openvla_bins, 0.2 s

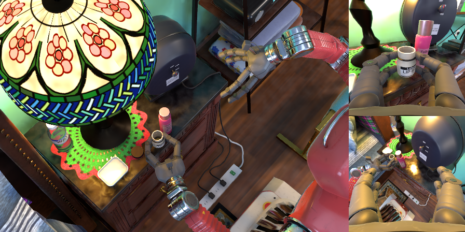R 158 -118 1492, -75 35 57, 2 -84 54, 126, tips 18 -74 147, 18 74 147, -18 74 147, -18 -74 147. L -51 78 1623, -33 -81 47, 94 -32 11, 28, tips 19 21 145, 18 -23 146, -18 -27 146, -18 24 146. Camera 1589, -2 -40 -92

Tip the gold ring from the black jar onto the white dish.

128 128 128 128 128 128 255 128 128 128 128 128 128 128 128 128 128 128 128 128 128 128 128 128 128 28 128 128 128 128 128 128 128 128 128 128 128 128
